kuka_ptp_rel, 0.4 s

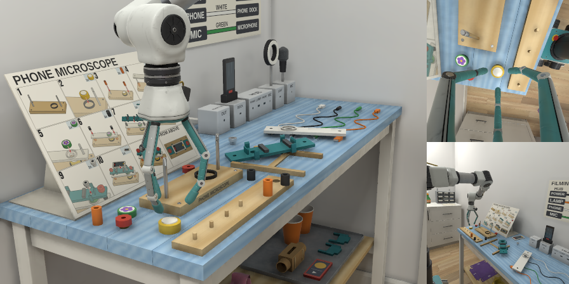R joints 100 -1 -120 77 -75 63 92, 482 153 60, 0 0 -100, -94 34 0, 56, tips 0 -34 200, 30 17 199, -30 17 200. Torso joints 341. Base. Camera -41 847 412, 50 -82 -28, -85 -52 -3

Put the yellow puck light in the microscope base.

PTP_REL {A1 -2.79, A2 -0.72, A3 -1.18, A4 -2.24, A5 -0.90, A6 -1.20, A7 -0.39}
